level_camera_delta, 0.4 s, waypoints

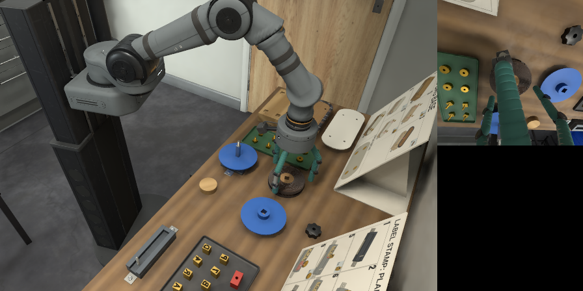R 194 714 654, -1 100 0, 37 0 -93, 118. Base. Camera 746, 0 67 74, 100 1 0

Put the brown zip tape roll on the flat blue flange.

R500514500499500500474 B500500500
